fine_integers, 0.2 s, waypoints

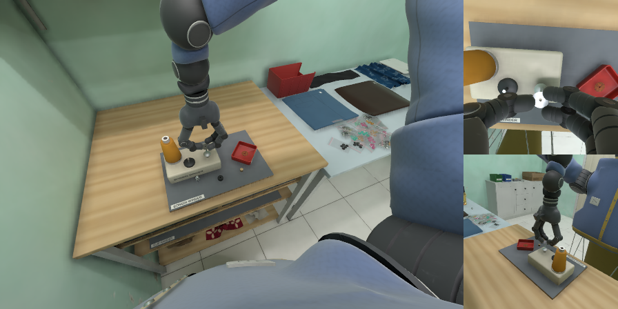R 524 -24 114, 0 0 -100, 13 -99 0, 9, tips 0 -19 159, 15 12 161, -15 12 160. Camera 129 -21 545, 61 -14 -78, -23 -97 0
52440,-2358,11398,31343,2118,76,850,0,-1907,15876,1517,1186,16064,-1517,1201,16041

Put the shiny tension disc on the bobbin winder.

52501,-2415,11018,31343,2118,67,0,0,-1573,15682,1517,941,15902,-1517,947,15879
